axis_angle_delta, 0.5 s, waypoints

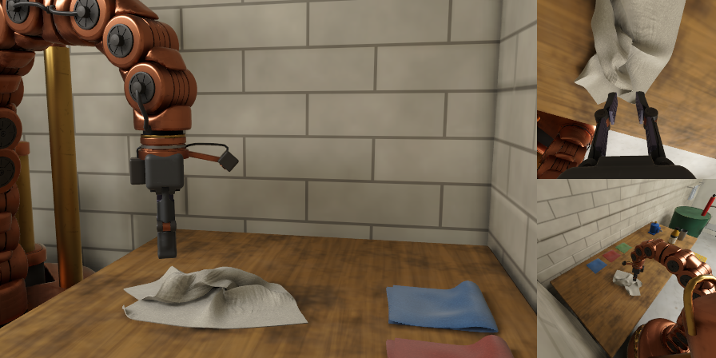R 433 231 95, 0 0 -100, 94 -33 0, 30. Camera 1121 -24 297, -84 52 -15, 53 85 0

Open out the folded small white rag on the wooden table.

position: -2.4 -0.5 0.5; rotation: 0.01 0.00 -1.00 22.7; gripper: 3.4
